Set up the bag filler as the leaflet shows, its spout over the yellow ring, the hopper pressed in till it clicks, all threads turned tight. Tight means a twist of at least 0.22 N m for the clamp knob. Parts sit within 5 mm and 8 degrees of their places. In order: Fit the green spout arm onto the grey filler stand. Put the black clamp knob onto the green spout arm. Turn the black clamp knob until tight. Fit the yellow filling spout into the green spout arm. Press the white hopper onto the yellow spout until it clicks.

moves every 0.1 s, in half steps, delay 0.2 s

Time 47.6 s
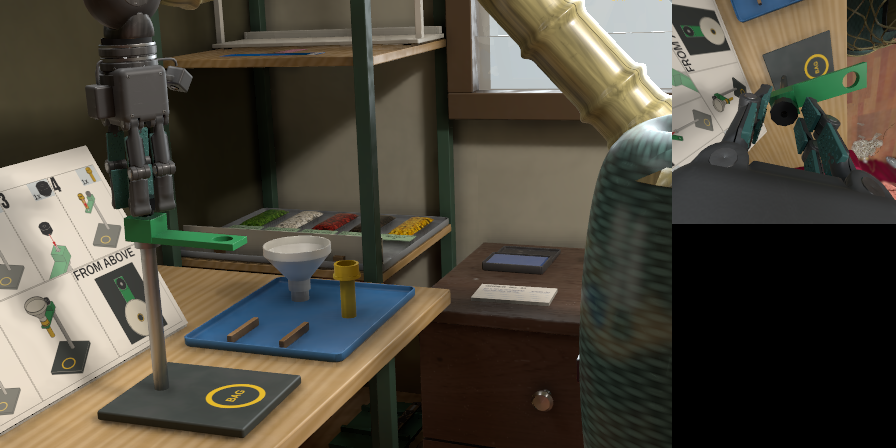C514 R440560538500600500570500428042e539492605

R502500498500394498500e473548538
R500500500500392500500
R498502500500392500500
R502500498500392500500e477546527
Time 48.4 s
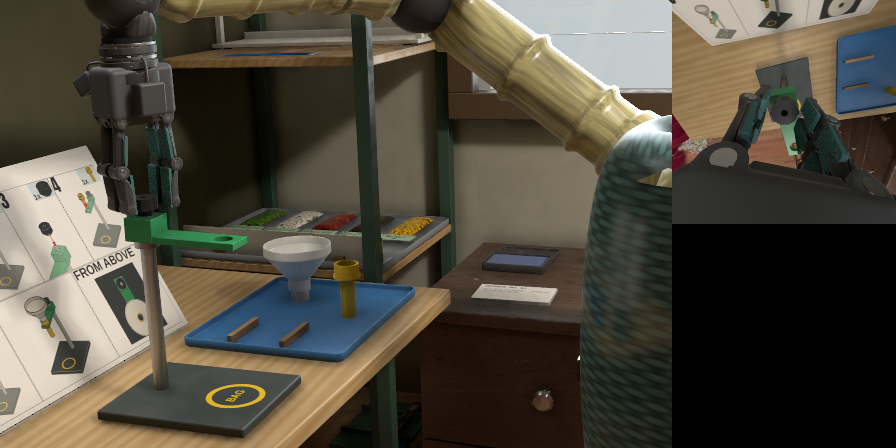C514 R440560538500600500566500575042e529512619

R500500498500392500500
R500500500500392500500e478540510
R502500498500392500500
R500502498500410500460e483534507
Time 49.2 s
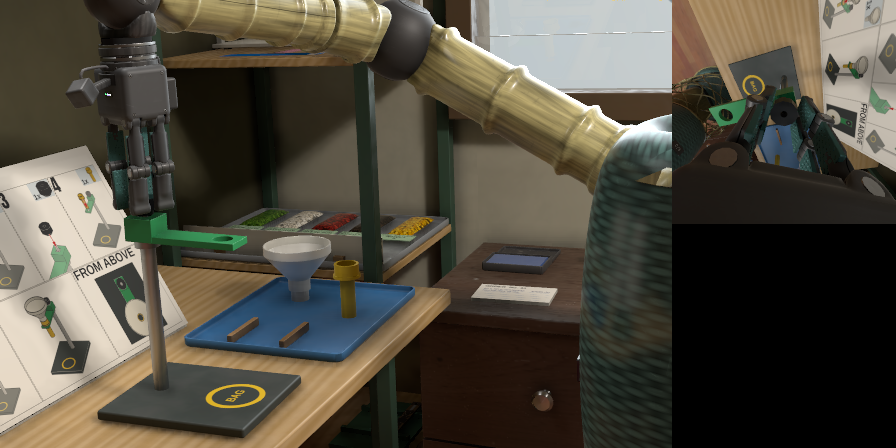C514 R440560538500600500439500579031e521526624

hold
hold
R500500500500544500500e506486497
R500500500500588500500
R500500500502602500500e519464490
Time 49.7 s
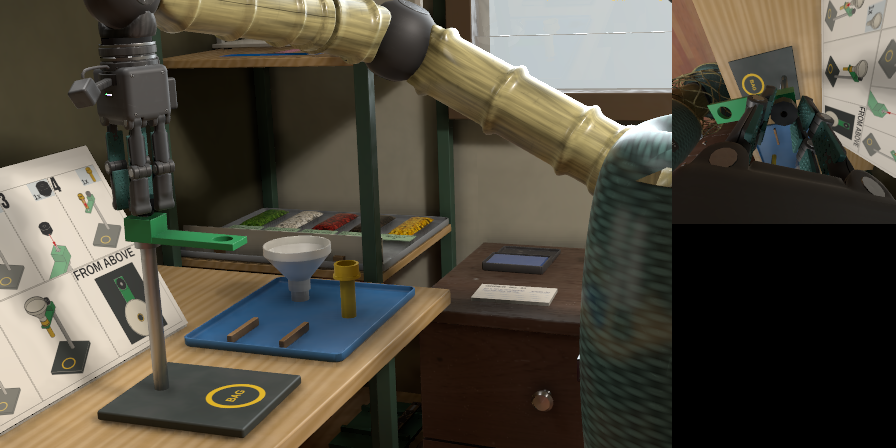C514 R440560538500600500450501587031e522524623

R500500500500602500500
R500500500500602500500e518464488
R500500500502604500500
R500500500500602500500e519460482
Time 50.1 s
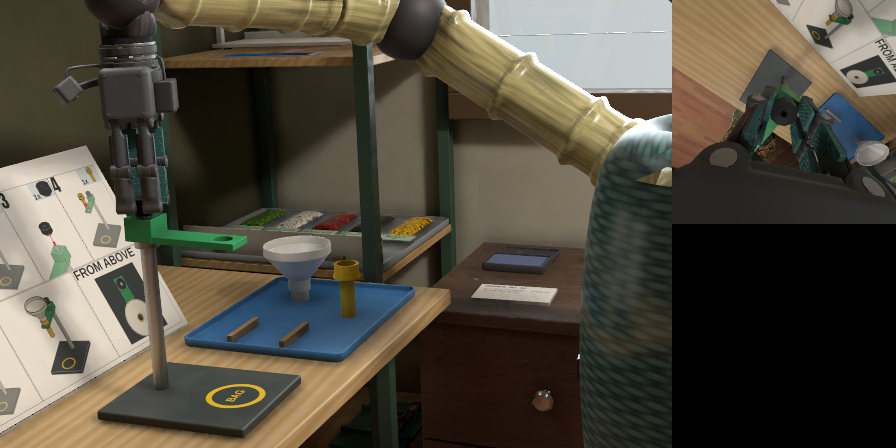C514 R440560538500600500525500597030e526516621

R500500500500602500500
R500500500502602498500e520460478
R500500500502602498500
R500500500502600498500e521460473
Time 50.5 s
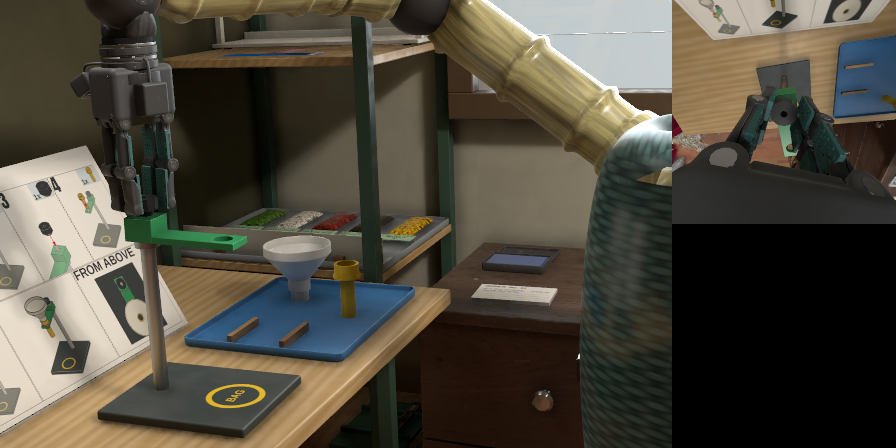C514 R440560538500600500586500550030e531507617

R500500500502602498500
R500502500502602498500e522460467
R500502500502602498500
R500502500502602498500e521462461
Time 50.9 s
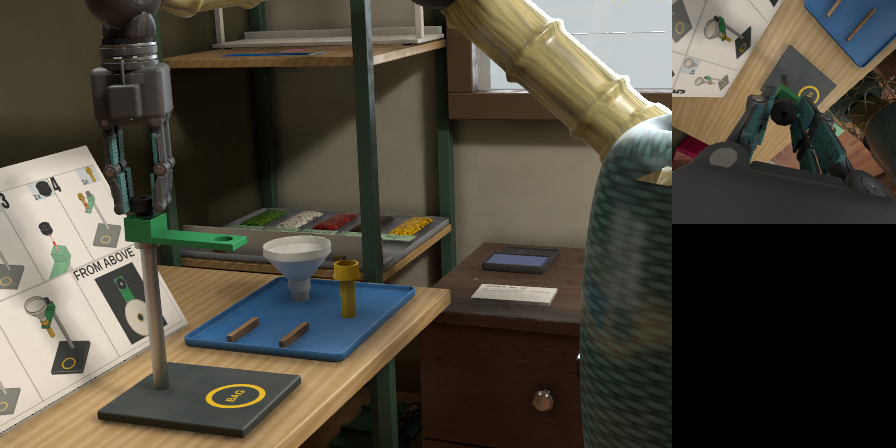C514 R440560538500600499599500485030e535500613

R500502500502602498500
R500502500500602498500e522462455
R500502500500602498500
R500502500500602498500e523464449
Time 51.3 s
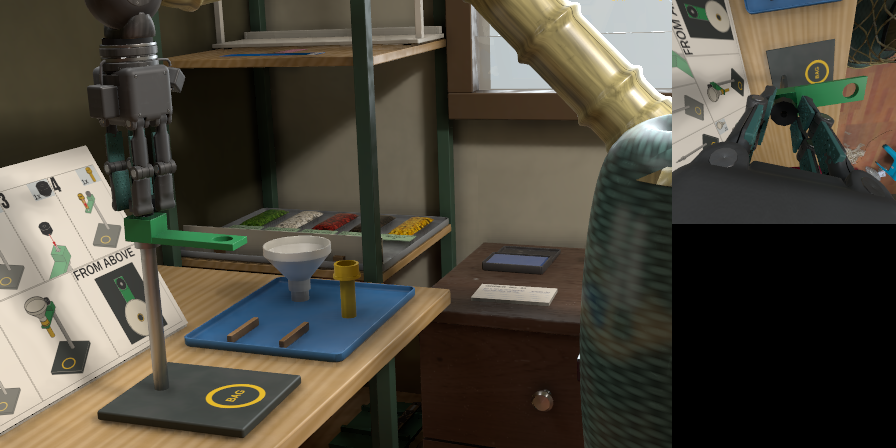C514 R440560538500600500551500414030e542489602

R500502500500602498500
R500502502500602498500e520468443
R500502502502602498500
R500502502502602498500e520472435
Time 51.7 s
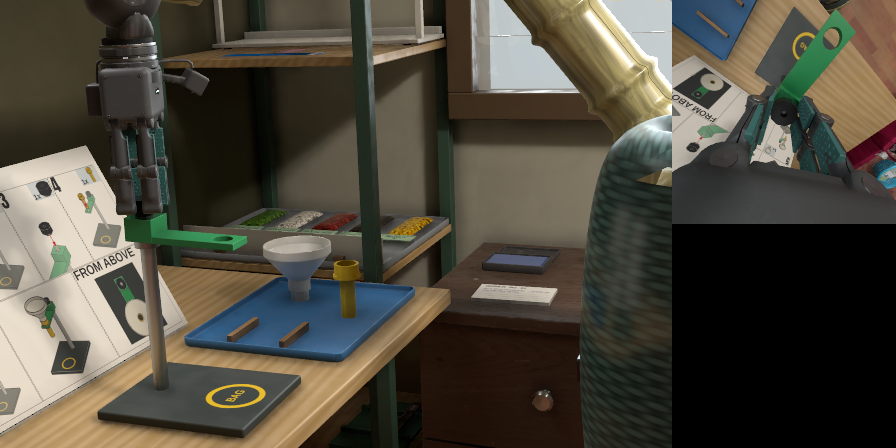C514 R440560538500600500476500403030e547481590

R500502502502602500500
R500502502502602500500
R500502502502600498500e516482426
R498502502502600498500
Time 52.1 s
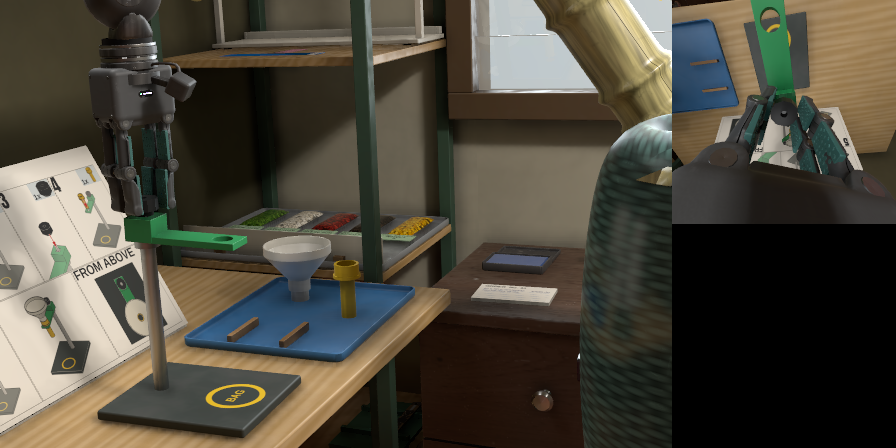C514 R440560538500600499414499449030e552475574

R498502502502594498511e512492426
R498502502504562497500e505498460
R500502502504520497500e495502505
R500500500502466500500e487508551
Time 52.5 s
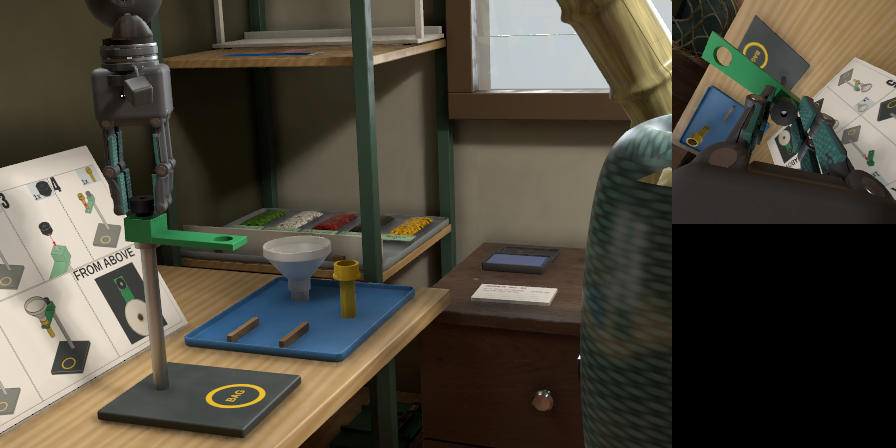C514 R439560538500600499401500511042e554473561

R502500500500424500500
R500500500500406500500
R500500498500398500500e480522577
R502498498498396500500
